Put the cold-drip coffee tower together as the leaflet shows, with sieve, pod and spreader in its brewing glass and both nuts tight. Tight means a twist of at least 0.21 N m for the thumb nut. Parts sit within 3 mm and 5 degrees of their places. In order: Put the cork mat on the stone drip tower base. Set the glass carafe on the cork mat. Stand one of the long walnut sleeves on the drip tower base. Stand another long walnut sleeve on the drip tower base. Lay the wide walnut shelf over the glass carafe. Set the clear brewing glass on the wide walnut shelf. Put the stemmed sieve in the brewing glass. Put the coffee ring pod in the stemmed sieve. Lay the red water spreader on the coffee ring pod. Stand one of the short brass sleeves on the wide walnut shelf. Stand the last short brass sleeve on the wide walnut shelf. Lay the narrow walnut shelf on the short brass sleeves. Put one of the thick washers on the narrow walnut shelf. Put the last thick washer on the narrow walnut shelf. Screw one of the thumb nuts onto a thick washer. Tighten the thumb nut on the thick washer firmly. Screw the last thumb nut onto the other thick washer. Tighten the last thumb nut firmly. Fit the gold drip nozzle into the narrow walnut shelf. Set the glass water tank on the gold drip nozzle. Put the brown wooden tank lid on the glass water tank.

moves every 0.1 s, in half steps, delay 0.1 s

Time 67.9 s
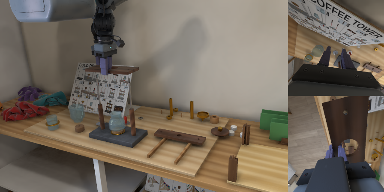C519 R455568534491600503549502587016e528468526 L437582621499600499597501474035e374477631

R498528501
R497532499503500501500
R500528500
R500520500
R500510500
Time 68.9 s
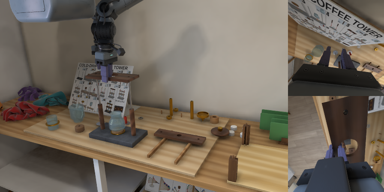C519 R454576534490599504549502587016e527475527 L437582621499600500597501474035e374477631

R500532500
R500528500
R500516500
R500504500
hold
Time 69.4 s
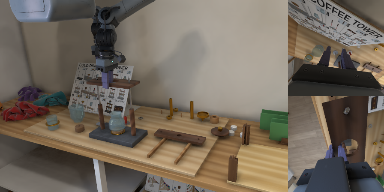C519 R454583534490599504549502587016e527480526 L437582621499600499597501474035e374477631

hold
R500516500
R500534500e492520502
R500548500e491530501
R500558500e494538497
R500562500
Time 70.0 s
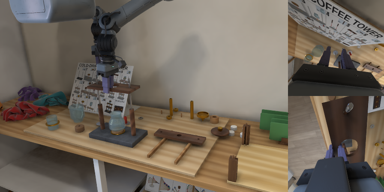C519 R454590534490599503549502587016e526484526 L437582621499600499597501474035e374478631

R500560500
R500560500
R500556500e499558475
R500542500e502550476
R502526499
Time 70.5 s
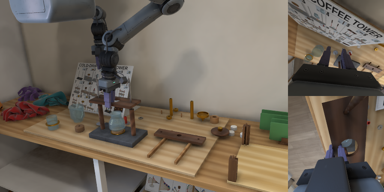C519 R454607534490599503549502587016e524498523 L437582621499600500597501474035e374477631

R501512502
R500502500
hold
hold
R500500500500500500512
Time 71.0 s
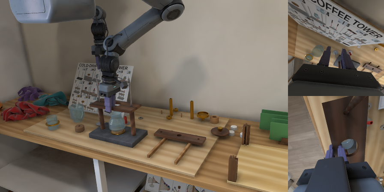C519 R454610534491599504549501587016e524501521 L437582621499600499597501474035e373478631

hold
hold
hold
hold
hold
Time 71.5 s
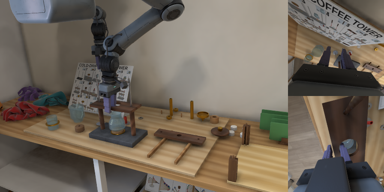C519 R454610534491599504549501587028e524501522 L437582621499600500597501474035e374478631

R500498500
R502482499
R503462498
R507444496
R509436488
R515438470e521456497
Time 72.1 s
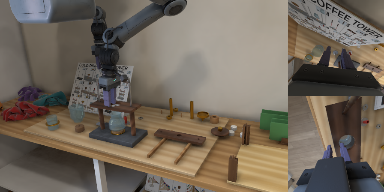C519 R455601533490599504549501587028e526497521 L437582621499600499597501474035e373478631

R520448451499500498500
R531456438498500497500
R544464433
R562474444498500497500
R580484459e566476418
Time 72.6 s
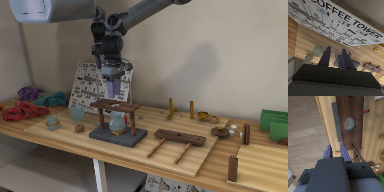C519 R462589520492600503549501587028e535487516 L437582621499600499597501474035e373478631

R598490469498500497500e580490378
R613492472e576492348
R619494473498500497500e559484346
R621494474498500497500e541478350
R620494472498500497500e522474363
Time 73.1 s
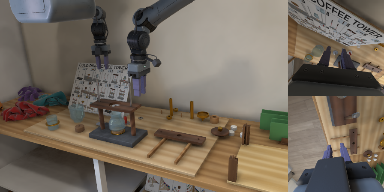C519 R493585510495600501549501587028e554482482 L437582621499600499597500474035e373477631

R619492471498500497500
R610490471500500496500e500476387
R598488469500500496500e491488399
R574490472498500497500e490492427
R548494479
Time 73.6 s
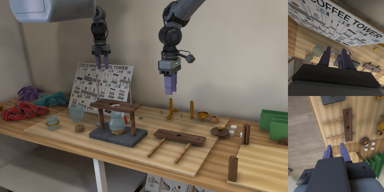C519 R521583502498600500549501587028e556476448 L437582621499600499597500474035e374477631

R523496492
hold
R500500500
hold
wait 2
B499499503
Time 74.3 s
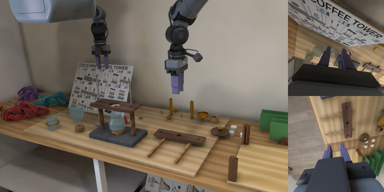C519 R527582499499600500549501587028e555475442 L437582621499600499597501474035e374477631

B498496511
B497490522
B495484533
B493480544
B492476554
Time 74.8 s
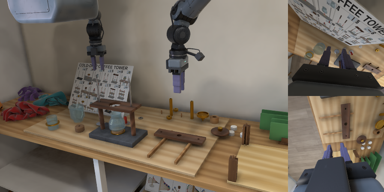C519 R529582503499600500542501591028e560475446 L430582617499600499598501482035e367477624

B492472562
B491468568
B490466572
B490466575
B490465577
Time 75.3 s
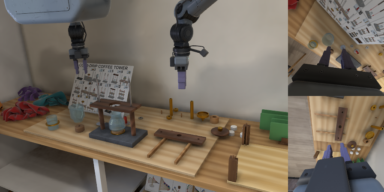C519 R534582515499600499518501598028e577475467 L408582600500600499600501507035e347477594

B490465576
B491466573
B491469569
B492472563
B492475556
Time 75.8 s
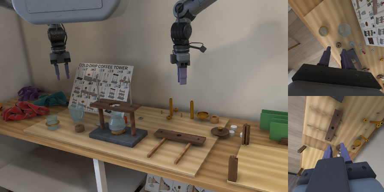C519 R535582530499600499489501599028e590475497 L391582577500600499594500535035e334477553

B493479546
B495483536
B497488525
B498494514
hold
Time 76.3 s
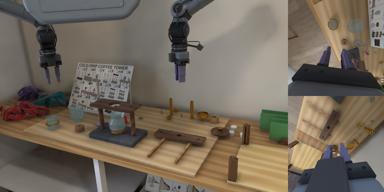C519 R535582538500600499475501597028e594475515 L385582563500600499588500548035e332477528

hold
hold
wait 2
R500502500 L500502500
R500512500e500512500 L500512500e500512500
R500524500e500526500 L500524500e500526500
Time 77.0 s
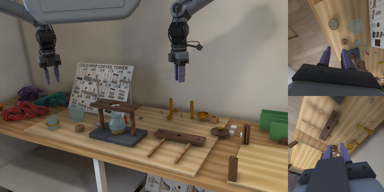C519 R534582538500600499475501597028e594475516 L385582563500600499588501548035e332477527

R500536500e500538500 L499536498e500538500
R500546500e500544500 L500546500e500544500
R500554500e498548501 L500554500e503548501
R500542500e498538501 L500542500e501538502
R500538500e498536501 L500540500e500538500
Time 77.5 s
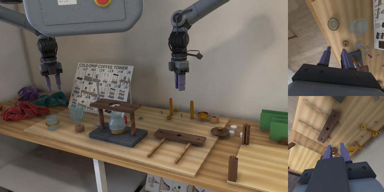C519 R534593538500600499475501597028e594486516 L385593563500600499588501548035e332488527

R500534500e500536500 L501534502e500536500
R500538500e500540500 L499538498e500538500
R498540501e500542500 L500540500e499540498
R500538500e500538500 L499538498e500538500
R500538500e500538500 L500538500e500538500
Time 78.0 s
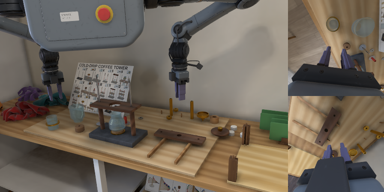C519 R534604538500600499475501597028e594496516 L385604563500600499588501548035e332499527

R500540500e500540500 L501540502e500540500
R500538500e500538500 L500538500e500538500
R500538500e500538500 L500536500e500538500
R500534500e502538499 L500534500e499538498
R500526500e502534496 L500528500e496534498
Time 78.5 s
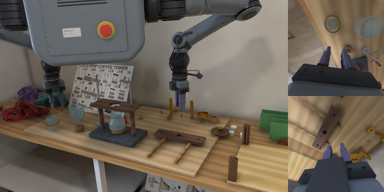C519 R534614538500600499475501597028e594507516 L385614563500600499588501548035e332509527

R500514500 L500514500e500520500
hold
hold
hold
hold
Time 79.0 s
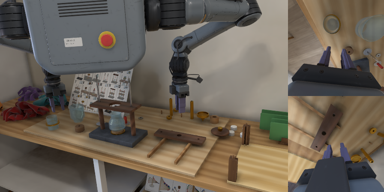C519 R534618538500600499475501597028e594511516 L385618563500600499588501548035e332514527

L497502502500500500539
L485504511
L471508521500498500500
L450512538
L437516548502498499500
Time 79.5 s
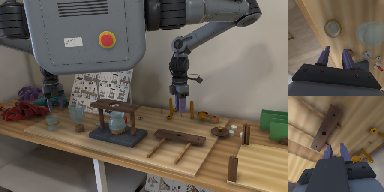C519 R534618538500600499475501597028e594511516 L380619567500600499587501549049e331514526

L445514541502496499500
L462510526
L480504514
hold
hold
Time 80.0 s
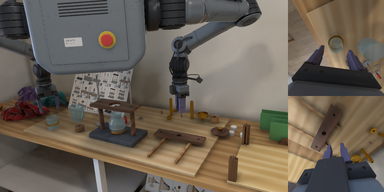C519 R534618538500600499475501597028e594511516 L369622575500600499586500550074e331514525

hold
L501514502
L501532502
L500546500501500502500
L499554498
L500548500
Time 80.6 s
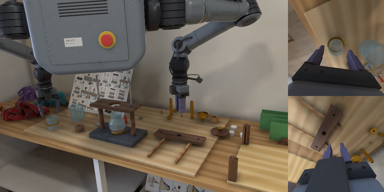C519 R534618538500600499475501597028e594511516 L369628575500600500586500551074e332517527

L500536500
L500518500
hold
hold
L500500500500500500460
L500502500500500500460
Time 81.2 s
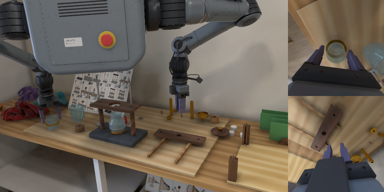C519 R534618538500600499475501597028e594511516 L369636575499600500586500551074e334521528

L500502500500500500460
hold
L500500500500500500460
L500500500500500500460
L500500500500500500490
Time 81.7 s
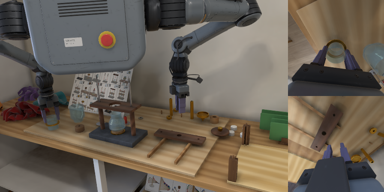C519 R534618538500600499475501597028e594511516 L369636575499600500586501551055e334521528

L500500500500500500490
L500500500500500500490
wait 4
L500480500e494482497
L503460498
L513444490
L526438478500502500500
L544442461499504498500
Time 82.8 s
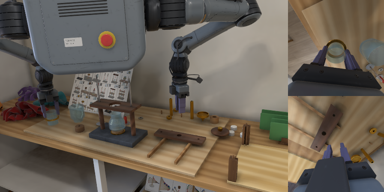C519 R534618538499600499475501597028e594511516 L371627573499600501586500550055e332517527

L561446449499506498500
L573446438500508500500
L580442431500508500500
L582440430498508501500e516480523
L580440431498508501500e525468536
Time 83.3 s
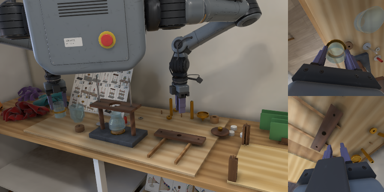C519 R534618538500600499475501597028e594511516 L390611557500600501589500545055e330512525

L582440430497508499500e539458547
Re498500501 L584442429497508499500e554444559
L588444436498508501500e572440569
L594446443500508500500e593436573
L604454461499508498500e617444571
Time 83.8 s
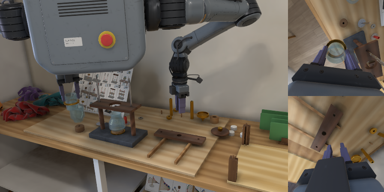C519 R534618538500600499475501597028e594511516 L413594538499600501593500538055e343500539

L614466481497510499500e636440565
L619478503497510499500e634454552
L619488522500508500500e626480538
L615494531500506500500e611500528
L604498532500506500500e596502519
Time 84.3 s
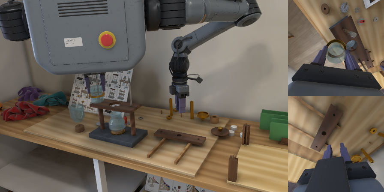C519 R534618538500600499475501597028e594511516 L444588537499600500595501530055e378487554

L578498527499506498500e565500509
L549498518
L524500509502502499500
L506500503
hold
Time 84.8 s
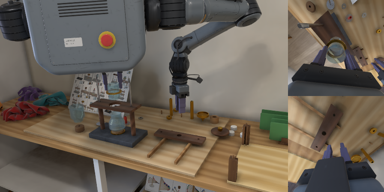C519 R534618538500600499475501597028e594511516 L459587542499600500596501527055e395488557

hold
hold
hold
L498514501
L497528502
L499532503
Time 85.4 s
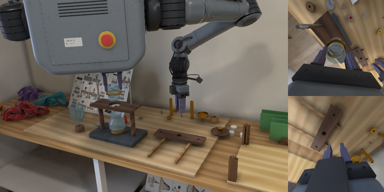C519 R534618538500600499475501597028e594511516 L459590542499600500596500527055e395489557

L501528502
L500522500
L500512500
L500504500
hold
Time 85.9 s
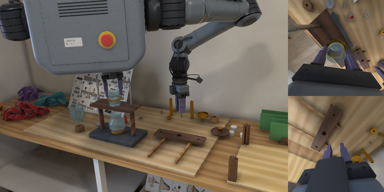C519 R534618538500600499475501597028e594511516 L459596542500600500596500527055e396494558

hold
L498514501
L498530501
L499530498
L502522499
L500512500
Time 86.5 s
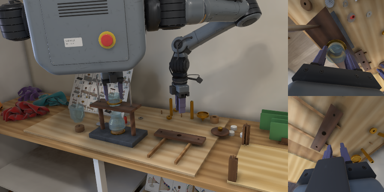C519 R534618538500600499475501597028e594511516 L459600542499600500596500527055e396497558

hold
hold
hold
L500500500500500500514
hold
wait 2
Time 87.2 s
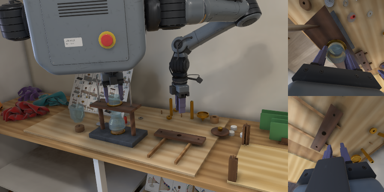C519 R534618538500600499475501597028e594511516 L459602542499600500596500527058e397498558

hold
hold
L500490500
L500472500
L502456503
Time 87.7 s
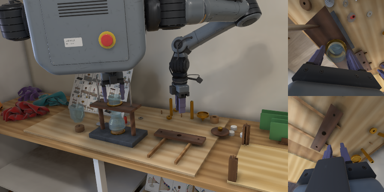C519 R534618538500600499475501597028e594511516 L459601542500600500596500527069e396498558

L501442509e492456493
L501444525
L502458547
L500474569500500500460
L496486585500500500460
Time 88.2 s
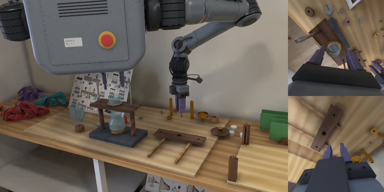C519 R534618538500600499475501597028e594511516 L459587550500600501596500526069e393488557

L483496591500500500460
L465506587e477494497
L453522571500500500462e471504498
L448538553
L445560536
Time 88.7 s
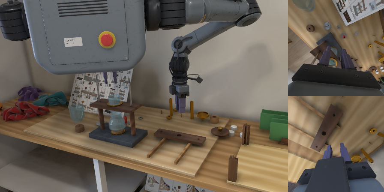C519 R534618538500600499475501597028e594511516 L451589572499600500596501526028e388487556

L444578523
L442588515
L442590512
L450578513
L464554509e483526498
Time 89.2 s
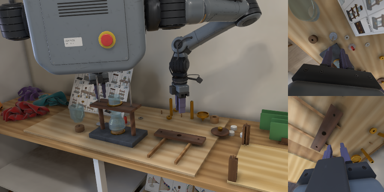C519 R534618538500600499475501597028e594511516 L436612578499600500596501526026e379500556

L480530505e491508501
L492512502
hold
hold
L502512499
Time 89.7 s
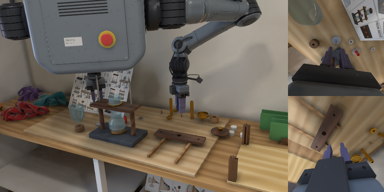C519 R534618538500600499475501597028e594511516 L432617579500600500596500526026e377504556

L502528499
L502542499499500498500
L502548499e504542500
L500544500e498550497
L500534500
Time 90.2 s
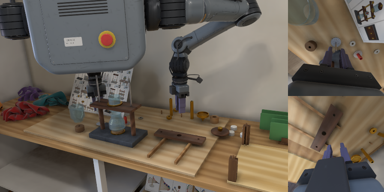C519 R534618538500600499475501597028e594511516 L432627579500600499596500526026e379510556

L498518501
L500504500
hold
L500500500500500500474
hold
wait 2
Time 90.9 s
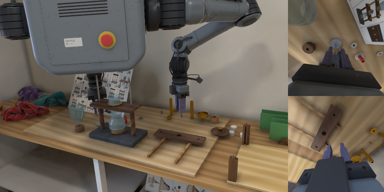C519 R534618538500600499475501597028e594511516 L432630579500600500596500526026e379515556

hold
hold
hold
hold
L500484500
L502462499
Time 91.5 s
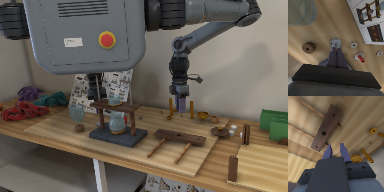C519 R534618538500600499475501597028e594511516 L432630579500600500596500526007e379515556

L509436499
L520416495
L536404491
L549400488e521442504
L554398485e530438504
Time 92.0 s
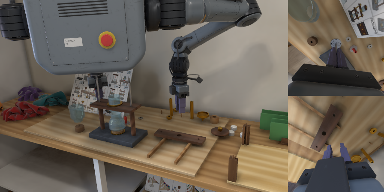C519 R534618538499600499475501597028e594511516 L437612578501600500596499527007e377505556

L556398484
L554400478
L554402469e537426492
L548410456e534420487
L544422445e527438487
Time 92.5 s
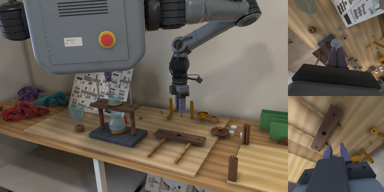C519 R534618538500600499475501597028e594511516 L451584572500600500596500527007e385487556

L535442432e522444485
L525464423e518458487
L512488417e512480493
L502504416
L499508434
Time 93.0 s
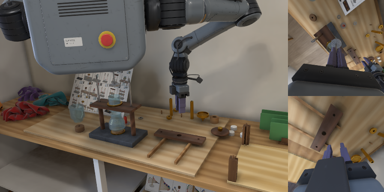C519 R534618538500600499475501597028e594511516 L459570553500600500596500527007e391474552

L497510455
L499506478
hold
hold
hold
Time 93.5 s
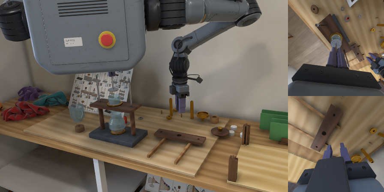C519 R534618538500600499475501597028e594511516 L459572542500600500596500526007e391475553

L501514502
L501530502
L500534500
L500528500
L500522500
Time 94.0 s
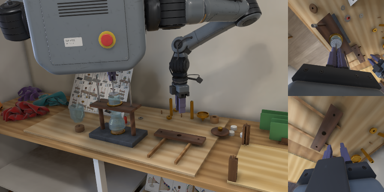C519 R534618538500600499475501597028e594511516 L459578542500600499596500527007e393478554

L500518500
L500530500
L500544500
L500554500e514530508
L500554500
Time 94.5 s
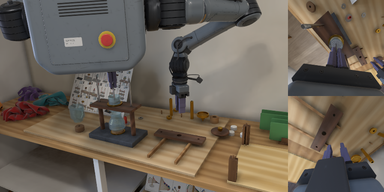C519 R534618538500600499475501597028e594511516 L459587542500600499596500526007e394484556

L501542502
L500526500
L500512500
hold
hold
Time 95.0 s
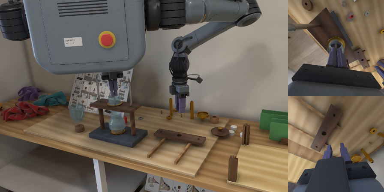C519 R534618538500600499475501597028e594511516 L459596542500600500596500526007e397490557

hold
L500500500498500501514
hold
hold
hold
hold
